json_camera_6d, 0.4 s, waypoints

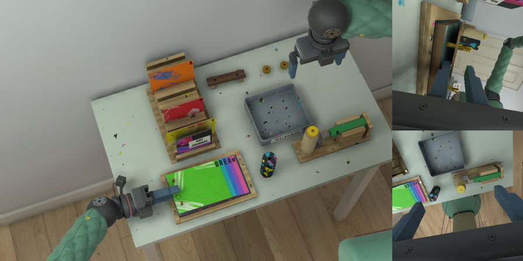R 293 -158 1535, 4 41 91, 95 -29 9, 110. L -60 172 1744, 94 -25 23, 10 -45 -89, 23. Base. Camera 1708, -4 -41 -91
{"right": {"position": [0.293, -0.158, 1.535], "rotation": [-0.297, -0.867, 0.401, 0.954, -0.286, 0.088], "gripper": 0.110}, "left": {"position": [-0.060, 0.172, 1.744], "rotation": [-0.327, -0.857, 0.399, 0.101, -0.451, -0.887], "gripper": 0.023}, "base": [0.000, 0.000, 0.000]}

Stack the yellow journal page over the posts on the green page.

{"right": {"position": [0.293, -0.158, 1.535], "rotation": [-0.297, -0.867, 0.401, 0.954, -0.285, 0.089], "gripper": 0.110}, "left": {"position": [-0.102, 0.180, 1.739], "rotation": [-0.329, -0.878, 0.348, 0.119, -0.404, -0.907], "gripper": 0.016}, "base": [0.000, 0.000, 0.000]}
